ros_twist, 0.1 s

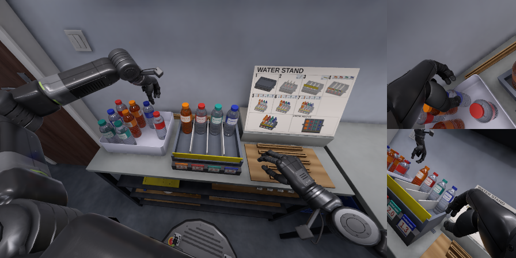R 386 -132 151, 52 48 -71, 52 48 71, 16, tips 15 31 124, 24 62 126, 6 62 126, -10 40 66, -21 39 60. L 534 376 222, 0 0 -100, -98 -18 0, 36, tips 15 -21 124, 24 -72 125, 6 -72 125, -10 -40 66, -22 -39 59. Base. Head 19 45. Camera 94 27 587, 63 23 -74, 32 -95 -2

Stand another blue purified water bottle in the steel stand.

right_twist: {linear: {x: 0.000, y: 0.000, z: 0.000}, angular: {x: 0.00, y: 0.00, z: 0.00}}
right_gripper: {position: 0.016}
right_thumb: {thumb_x: 0.000, thumb_y: 0.000, thumb_z: 0.000}
right_index: {index_x: 0.000, index_y: 0.000, index_z: 0.000}
right_middle: {middle_x: 0.000, middle_y: 0.000, middle_z: 0.000}
right_ring: {ring_x: 0.000, ring_y: 0.000, ring_z: 0.000}
right_little: {little_x: 0.000, little_y: 0.000, little_z: 0.000}
left_twist: {linear: {x: 0.008, y: 0.110, z: -0.030}, angular: {x: -0.01, y: 0.00, z: 1.46}}
left_gripper: {position: 0.037}
left_thumb: {thumb_x: 0.000, thumb_y: 0.000, thumb_z: 0.000}
left_index: {index_x: 0.000, index_y: 0.000, index_z: 0.000}
left_middle: {middle_x: -0.004, middle_y: -0.013, middle_z: -0.004}
left_ring: {ring_x: 0.000, ring_y: 0.000, ring_z: 0.000}
left_little: {little_x: 0.000, little_y: 0.000, little_z: 0.000}
cmd_vel: {linear: {x: 0.000, y: 0.000}, angular: {z: 0.00}}
head: {pan: 0.00, tilt: 0.00}
